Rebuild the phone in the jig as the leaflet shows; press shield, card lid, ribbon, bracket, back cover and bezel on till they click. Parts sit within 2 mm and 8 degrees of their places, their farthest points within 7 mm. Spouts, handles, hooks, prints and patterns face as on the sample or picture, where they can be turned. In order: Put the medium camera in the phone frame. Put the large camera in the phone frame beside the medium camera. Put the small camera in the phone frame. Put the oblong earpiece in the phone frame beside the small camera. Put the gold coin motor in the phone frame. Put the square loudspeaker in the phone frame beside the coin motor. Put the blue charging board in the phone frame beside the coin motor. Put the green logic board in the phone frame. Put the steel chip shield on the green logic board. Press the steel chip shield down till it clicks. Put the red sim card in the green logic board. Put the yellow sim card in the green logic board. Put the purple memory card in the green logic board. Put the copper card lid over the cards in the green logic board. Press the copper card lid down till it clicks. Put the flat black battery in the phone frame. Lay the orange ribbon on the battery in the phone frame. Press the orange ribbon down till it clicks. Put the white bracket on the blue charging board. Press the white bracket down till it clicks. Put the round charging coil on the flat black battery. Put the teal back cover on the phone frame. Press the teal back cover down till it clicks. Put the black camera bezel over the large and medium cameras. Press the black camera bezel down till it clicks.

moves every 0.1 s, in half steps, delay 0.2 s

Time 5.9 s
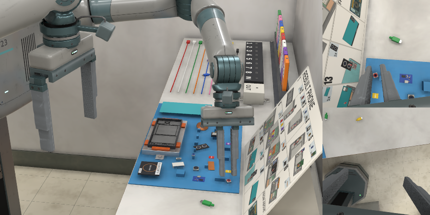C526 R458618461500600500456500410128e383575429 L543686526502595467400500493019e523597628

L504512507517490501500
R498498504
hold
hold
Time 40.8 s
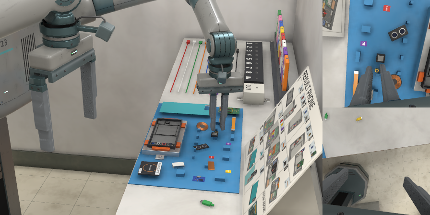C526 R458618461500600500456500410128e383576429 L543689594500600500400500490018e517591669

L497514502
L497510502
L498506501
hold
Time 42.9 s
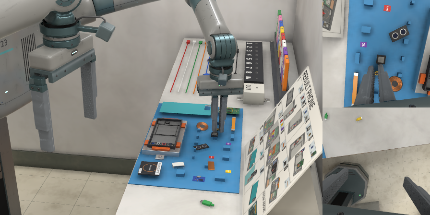C526 R458618461500600500456500410128e383576429 L543688594499600500400499490009e517590669

L396482523
L365490531e480484542
L346496535
L344496536
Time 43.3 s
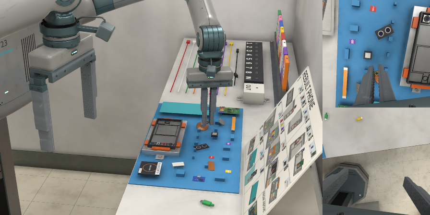C526 R458618461500600500456500410128e383576429 L530685597500600500400500490009e514588675

L367498530
L400500523
L439504514501500502500
L468506506
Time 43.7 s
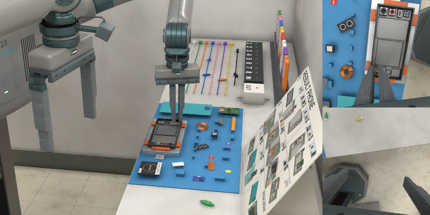C526 R458618461500600500456500410128e383576429 L508684602500600500400500490009e512586681

L488508503
L496508501
hold
hold
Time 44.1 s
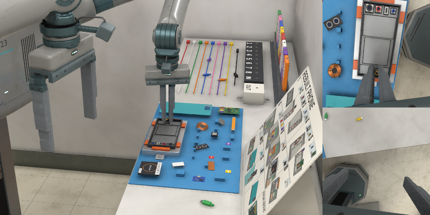C526 R458618461500600500456500410128e383576429 L505686602500600500400500490009e512587681

hold
L498498501
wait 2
L498504501
L498508501
L498510501e505524504
L500508500e505528504
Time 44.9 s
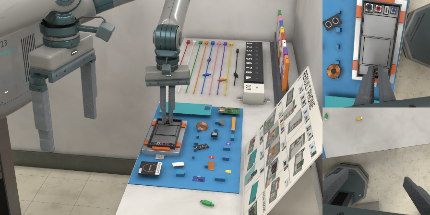C526 R458618461500600500456500410128e383576429 L505686602500600500400500490009e512588681

hold
L499502503
hold
hold
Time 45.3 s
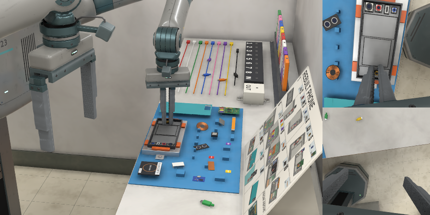C526 R458618461500600500456500410128e383576429 L505688602500600500400500490009e513591681

hold
L498498501499500498503
hold
hold
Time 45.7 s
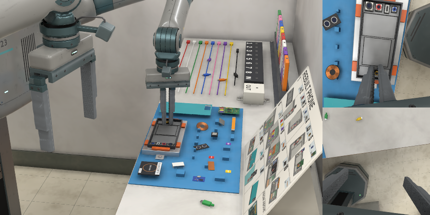C526 R458618461500600500456500410128e383576429 L505688602500600500400500490012e513591682

L500498500500500500500
hold
hold
L498500501
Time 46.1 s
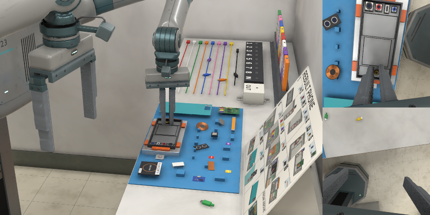C526 R458618461500600500456500410128e383576429 L505688602500600500400500490012e513591682

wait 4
L500492500
L503484498
L527476490500506500500
L554474476500512500515
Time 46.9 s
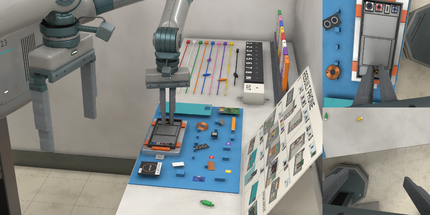C526 R458618461500600500456500410128e383576429 L505688602500600500400500490012e512591682

L593480460500518500500
L623488447500524500500e522492442
L641496441500528500500
L642500443499528498500
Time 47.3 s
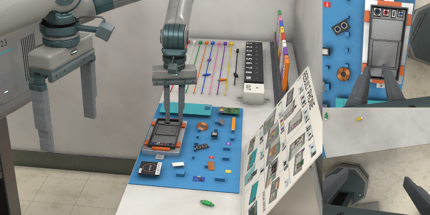C526 R458618461500600500456500410128e383576429 L514684598500600500400500497027e514590678

L617506452499524498500
L587514464499518498500
L552516480
L525514491
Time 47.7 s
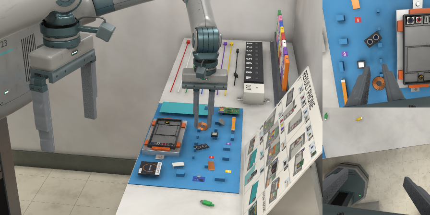C526 R458618461500600500456500410128e383576429 L535685590499600500401499511027e518591668

hold
hold
hold
hold
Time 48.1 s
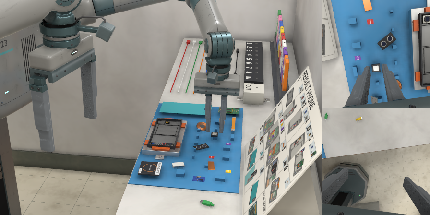C526 R458618461500600500456500410128e383576429 L540687588499600500401499514027e519593666

L498504501500502500500
L497508502500504500500
L497512502e503504491
L498514501e503504493
L498510501499502498500e503504491
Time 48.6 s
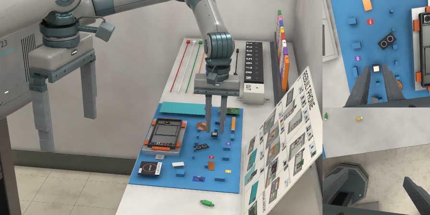C526 R458618461500600500456500410128e383576429 L540688588499600500401499516027e519593665

L498508501
hold
hold
hold
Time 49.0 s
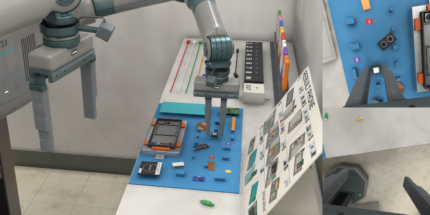C526 R458618461500600500456500410128e383576429 L540690587500600500401500517027e519593665

L499498503500500500485
hold
hold
hold
